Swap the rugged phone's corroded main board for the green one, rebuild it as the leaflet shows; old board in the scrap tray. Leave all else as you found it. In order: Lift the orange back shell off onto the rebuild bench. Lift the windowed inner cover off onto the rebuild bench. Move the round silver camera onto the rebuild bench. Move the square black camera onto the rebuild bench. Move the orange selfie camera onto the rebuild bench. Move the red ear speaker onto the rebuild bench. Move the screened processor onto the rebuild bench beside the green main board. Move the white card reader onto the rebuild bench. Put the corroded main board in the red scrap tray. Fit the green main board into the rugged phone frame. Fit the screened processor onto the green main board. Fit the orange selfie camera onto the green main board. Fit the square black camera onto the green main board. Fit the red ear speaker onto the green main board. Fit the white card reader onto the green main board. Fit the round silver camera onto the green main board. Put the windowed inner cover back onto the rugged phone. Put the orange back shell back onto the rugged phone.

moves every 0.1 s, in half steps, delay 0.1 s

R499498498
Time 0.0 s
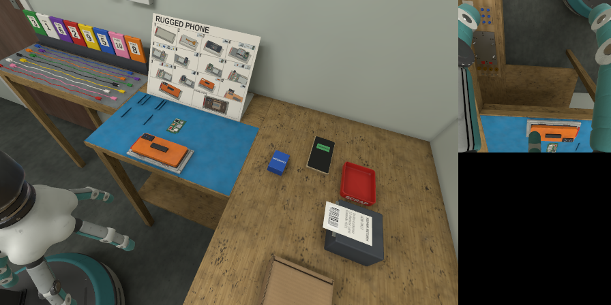C552 R439597277500600500468500595158t500410647i585472647m553573647r447573647l415472647e362470260

Ri502499499l498499499
Ri510497495l490497495
Ri519494489l481494489
Ri518494489l482494489
Ri516495489l484495489
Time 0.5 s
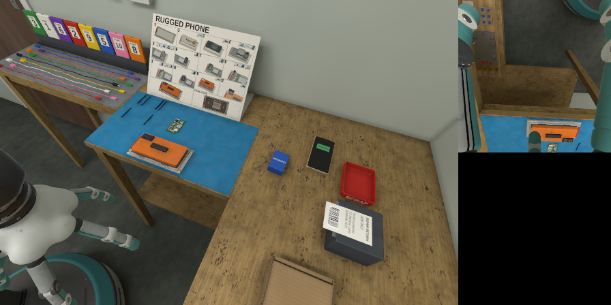C552 R439597277500600500468500595158t500410647i597468641m553573647r447573647l403468641e362470260

Ri512496490l488496490
hold
Ri505499496l495499496
hold
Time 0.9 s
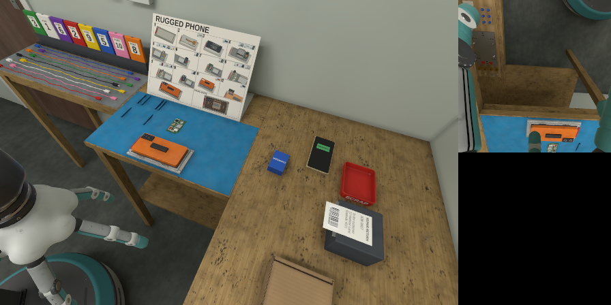C552 R440597277500600500468500595158t500410647i611464630m553573647r447573647l389464630e362470260

R498500496500504500500t500504500i501500500m498497500r502497500l499500500
R498502496500508500500t500507500m496494500r504494500
R499508498500518500500t500510500m494492500r506492500
R497512499500528500500t500511500m494491500r506491500
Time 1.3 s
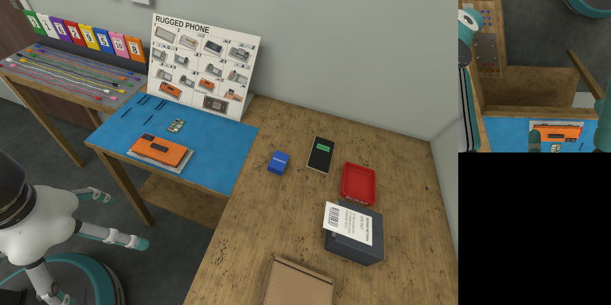C552 R439597277500600500472500596153t500415647i613463629m550568647r450568647l387463629e362470260

R497516499500540500500t500509500m494491500r506491500
R496520497500548500500t500507500m494491500r506491500
R499524498500554500500t500505500m493491500r507491500
R499524498502556499500t500505500m493491500r507491500
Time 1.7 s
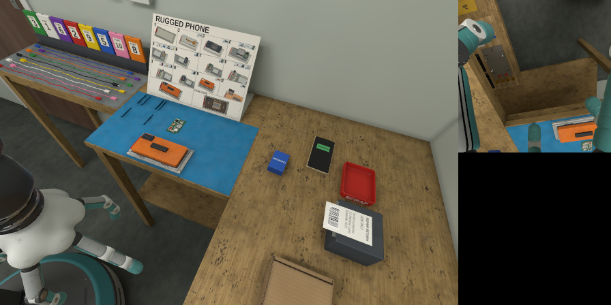C552 R439601277500600499498501600131t500426647i613464629m543559647r457559647l387464629e364471260

R499524498502554499500t500506500m493491500r507491500
R498524496500554500500t500507500m493491500r507491500
R498522496500554500500t500508500m493491500r507491500
R499522498500554500500t500508500m493491500r507491500
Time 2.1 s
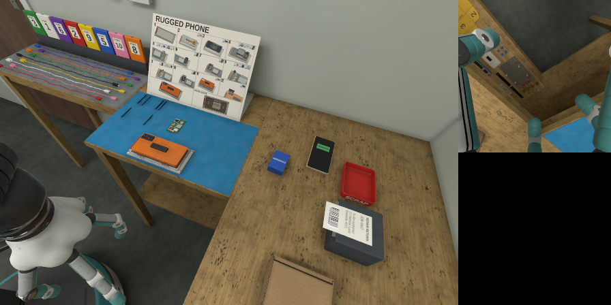C552 R439607277500600500542500591106t500434647i613464629m534547647r466547647l387464629e368473261

R497522499500550500500t500509500m493490500r507490500
R499518498500544500500t500509500m493490497r507490497
R499512498500532500500t500509500m493490493r507490493
R499508498499520498500t500509500m493490489r507490489
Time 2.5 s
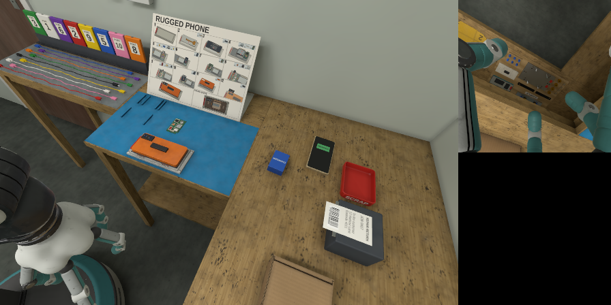C552 R439611277500600500569500573084t500443647i613464629m527538647r473537647l387464629e371475262

R497504499499510498500t500510499m494491488r506491488
R496500497500504500500t500511496m494492492r506492492
Rt500511492m498497496r502497496
Rt500511489m498497499r502497499
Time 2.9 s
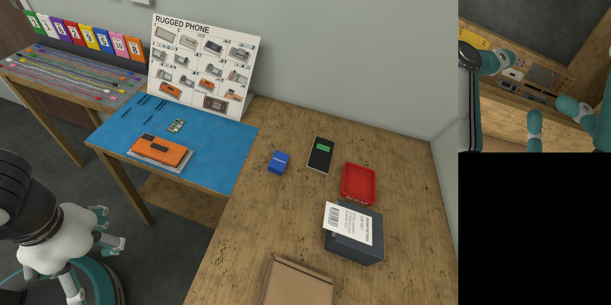C552 R439612277500600499576500565053t500457645i613464629m518525633r482525633l387464629e371475262

Rt500511489
Rt500509494
Rt500506499i498500501m495494496r505494496l502500501
R498496496t500496503i500499500m499500500r501500500l500499500
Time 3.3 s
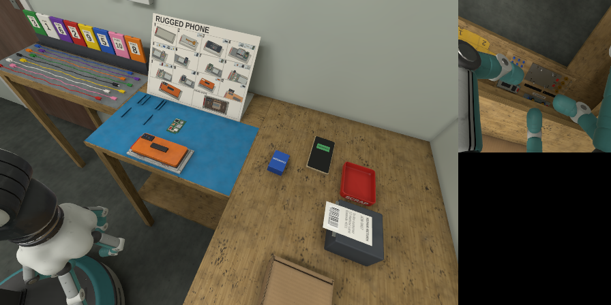C552 R439612277500600499576500565042t500470633i613464629m517523633r483523633l387464629e371475262

Rt500498499i501500499l499500499
Rt500501498m502502502r498502502
Rt500507494i498501502m497496497r503496497l502501502
Rt500513492i494502505m493490493r507490493l506502505
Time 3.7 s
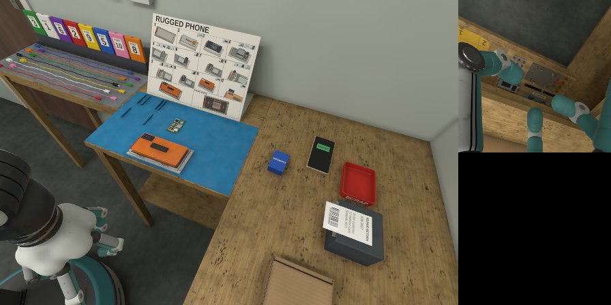C552 R439612277500600499576500566041t500470633i613464629m516522633r484522633l387464629e371475262

Rt500499500i500499500m501501500r499501500l500499500
Rt500497503i502499498l498499498 B504499503
B511497509
B519494516
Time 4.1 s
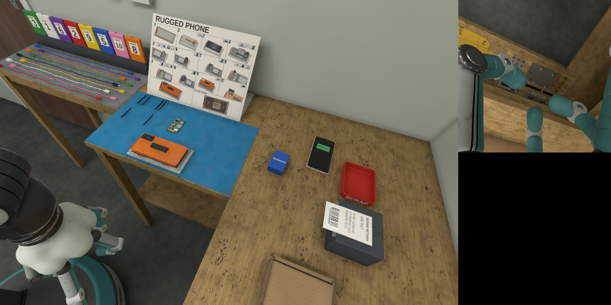C552 R440612278500600499575500566036t500473632i613463629m515521631r485521631l387463629e372475262

Rm501501501r499501501 B526492521
B532490526
B538489532
B543487536
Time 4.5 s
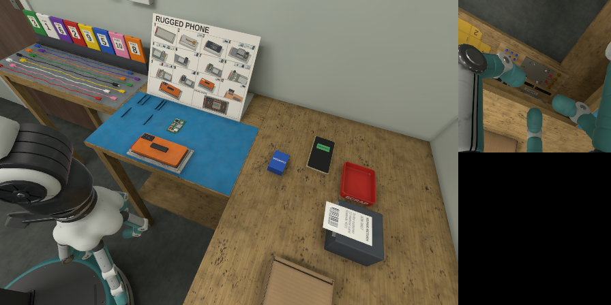C552 R450612287500600499571500571040t500472633i611464631m516523632r484523632l389464631e381475266

B547486539
B550486542
B553486545
B555485545
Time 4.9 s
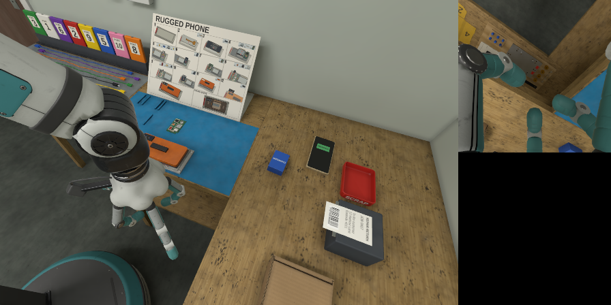C552 R465612304500600500562500579040t500472633i611464631m516523633r484523633l389464631e399475275

B555484545
B554485545
B551486544
B549486541
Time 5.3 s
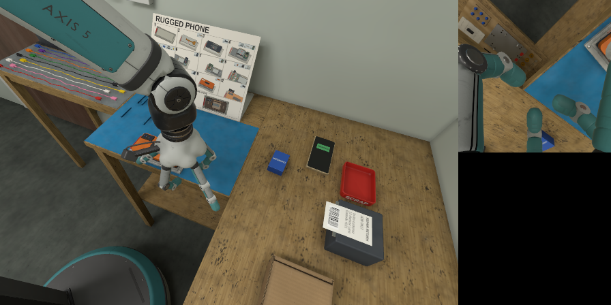C552 R481612326500600499550500586040t500472633i611464631m516523633r484523633l389464631e419475288

B545487538
B541488534
B535490529
B529491524
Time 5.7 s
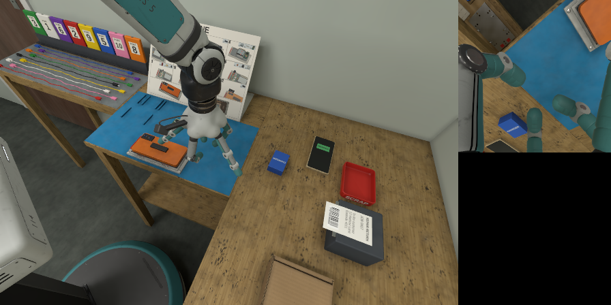C552 R490612345500600499541501591040t500472633i611464631m516523633r484523633l389464631e433475301

B522493519
B515495513
B507498507
hold
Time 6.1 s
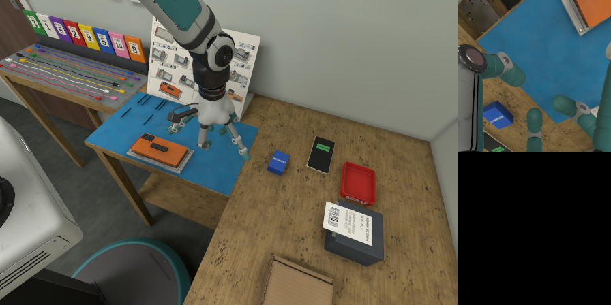C552 R494612354500600499536501593040t500472633i611464631m516523633r484523633l389464631e440475308

hold
hold
hold
hold
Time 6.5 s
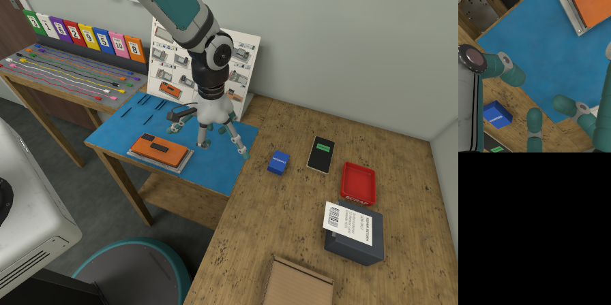C552 R494612354500600500536500593040t500472633i611464631m516523633r484523633l389464631e441475309

hold
hold
R488502499
R473508505
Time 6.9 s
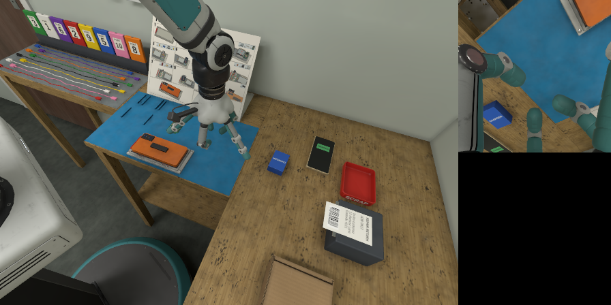C552 R494612354500600499536500593040t500472633i611464631m516523633r484523633l389464631e441475309

R450518513
R428526518
R402536525
R386542529
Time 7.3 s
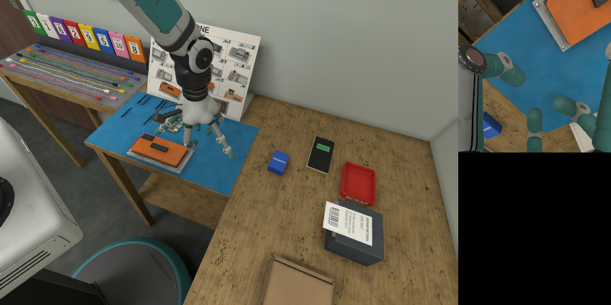C552 R482617358500600499536500593040t500472633i611464631m516523633r484523633l389464631e438475311

R380546530
R385548527
R406552523
R431554516
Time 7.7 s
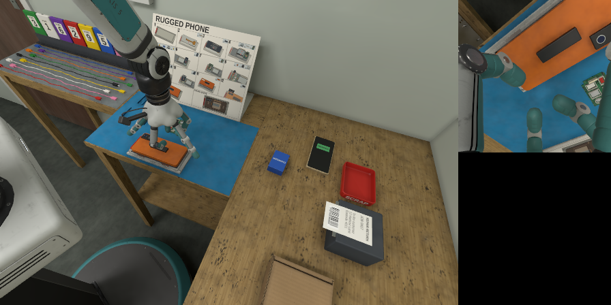C552 R457627364501600499536501593040t500472633i611464631m516523633r484523633l389464631e431476319

R462544509
R483532502
R495516498503500501500
hold
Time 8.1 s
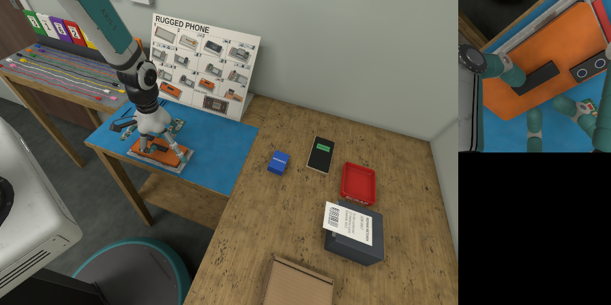C552 R450636367500600499536500593040t500472633i611464631m516523633r484523633l389464631e430481328

hold
hold
R498510496t500502500m499499500r501499500
R498522496500502500500
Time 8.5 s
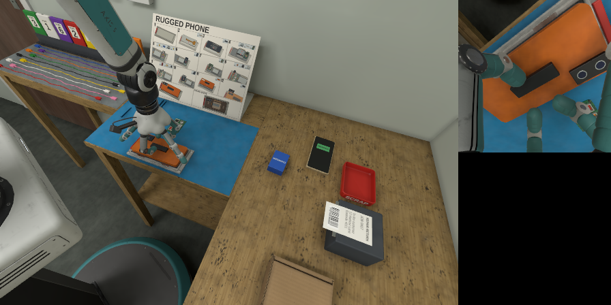C552 R450636366500600500536500593040t500472633i611464631m516523633r484523633l389464631e431481328

R498524496t500506497i500500499m497496498r503496498l500500499
R499516498t500501500i502500498m499499500r501499500l498500498
R499508498t500501499m499499499r501499499
Rt500506497i501500499m496495497r504495497l499500499
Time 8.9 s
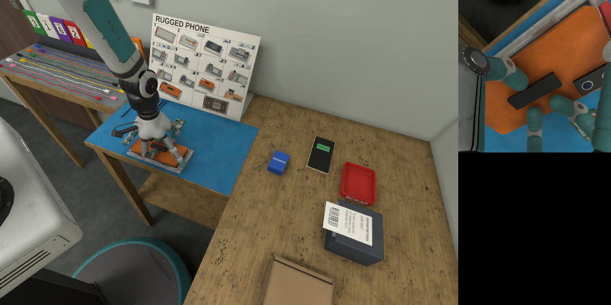C552 R449641366500600500537500593034t500476632i609465632m515520632r485520632l391465632e432484331

Rt500500501i503499497m500500501r500500501l497499497
Rt500501500m499498500r501498500
Rt500498502m501501502r499501502
Rt500503501m498497501r502497501
Rt500504501
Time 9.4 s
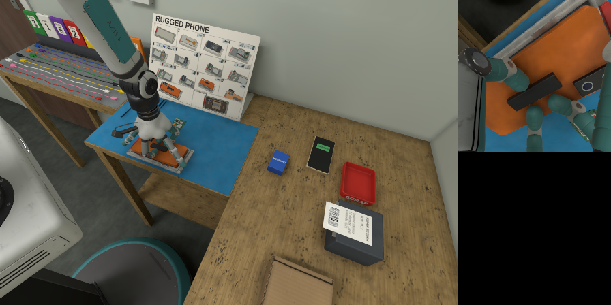C552 R449641366500600500537500593030t500477632i609465632m513519632r487518632l391465632e432484332

Rm497496500r503496500
Rt500505500m497496500r503496500
Rt500505500m497496500r503496500
Rt500499500m497496500r503496500
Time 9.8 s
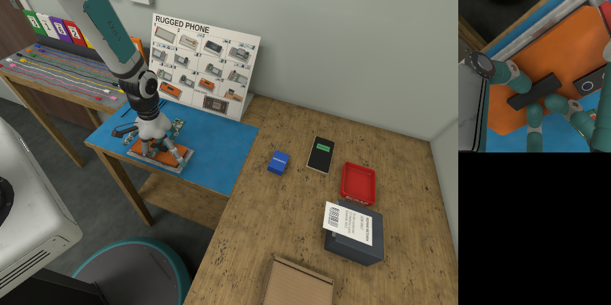C552 R449641366500600500537500593021t500481633i610465632m511515632r489515632l390465632e432484332

Rt500500499m500499500r500499500
Rt500504497i502499498m498498497r502497497l498499498
Rt500508495i499500501m497496496r503496496l501500501
R500498496t500509494i496501503m496495495r504494495l504501503
R501494497t500508495i494502505l506502505
R501490497i494502505m497494495l506502505
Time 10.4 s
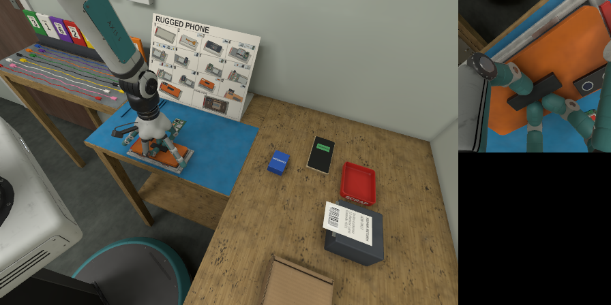C552 R449641366500600500537500593017t500483632i608465634m509514632r491514633l392465634e432484331

R501484497i494502505m497493495l506502505
R499480498t500508495r503492495l504501503
R499474498
R501474497
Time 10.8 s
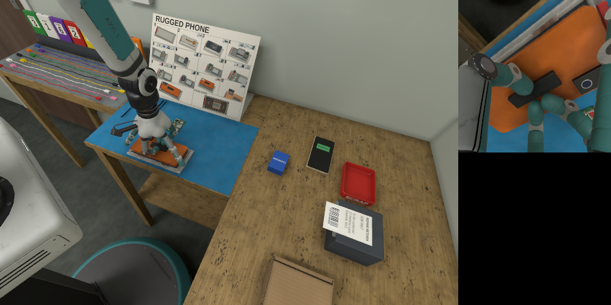C552 R449639366500600500537500593016t500484633i601467639m508514632r492514632l399467639e431482330

R501482497
Rt500509493m499493496r502493495l501500501
hold
hold
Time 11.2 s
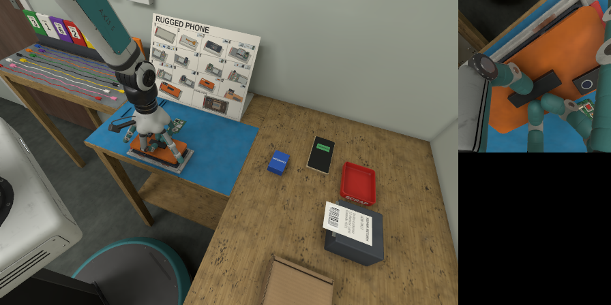C552 R449635366500600500537500593016t500483633i600468640m508513632r492513632l400467640e430480327

R510498502t500508494m500493497r501493496
R525498505r500493496
R547498511t500507495m500494498
R568498518r499494497
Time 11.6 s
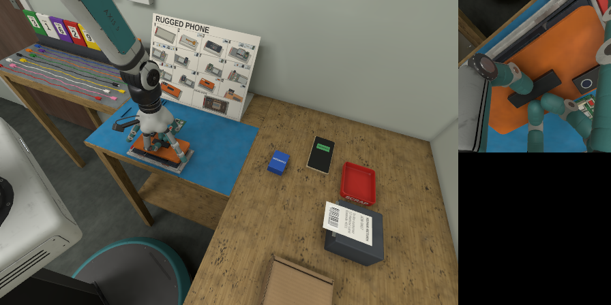C552 R453635367500600500537500593016t500483633i600468640m508513632r492513632l400467640e431481328

R590498525m501494498
R604498529
R609500531500502500500m502494497
R606504530
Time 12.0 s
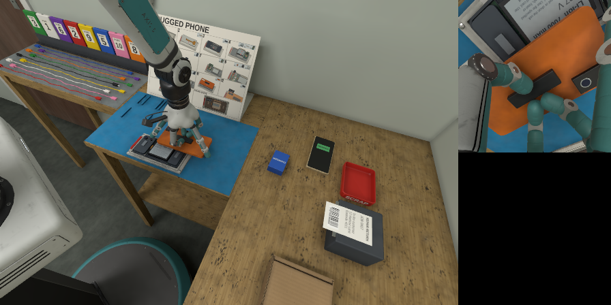C552 R472635373500600500537500593016t500483633i600468640m508513633r492513632l400467640e440485329

R594516525r498494498
R578526520
R549532512m502495498
R523530506
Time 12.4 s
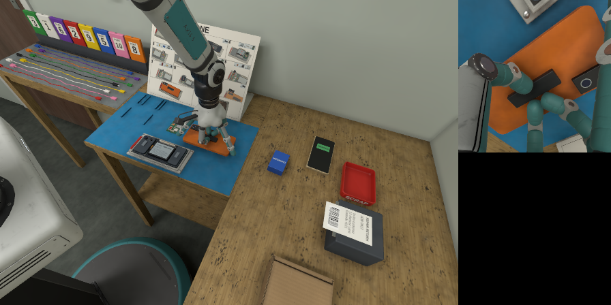C552 R491640379499600500538501593016t500483634i600468640m508513632r491513633l400467640e450495331

R506524499
R502514499
R499506498
hold
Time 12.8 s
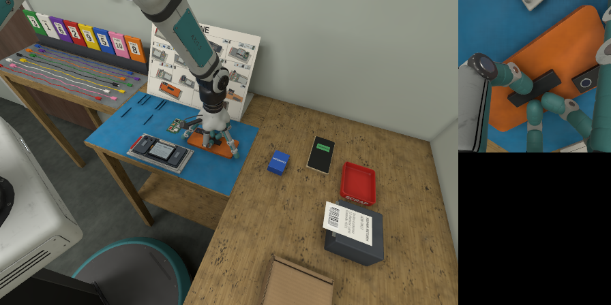C552 R493644379500600500538500593016t500483633i600468640m509513632r491513633l400467640e453499334

hold
R501498497
Rm503495498
hold
hold
